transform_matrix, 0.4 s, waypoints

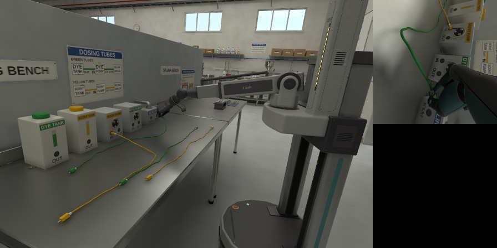R 769 -175 101, 34 -63 -70, 80 59 -14, 0, tips 14 38 122, 16 60 122, 7 32 70, -8 28 63, -17 31 55. Base. Camera 463 1175 443, 9 -96 -27, -99 -11 6
matrix: -0.498 0.798 0.341 0.769 0.512 0.588 -0.626 -0.175 -0.700 -0.137 -0.701 0.101; gripper: 0.000; thumb: 0.014 0.038 0.122; index: 0.016 0.060 0.122; middle: 0.007 0.032 0.070; ring: -0.008 0.028 0.063; little: -0.017 0.031 0.055
base: 0.000 0.000 0.000

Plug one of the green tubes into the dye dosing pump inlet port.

matrix: -0.581 0.600 0.550 0.794 0.386 0.798 -0.463 -0.122 -0.716 -0.057 -0.695 0.099; thumb: 0.020 0.071 0.104; index: 0.023 0.027 0.107; ring: -0.008 0.029 0.062; little: -0.016 0.031 0.056
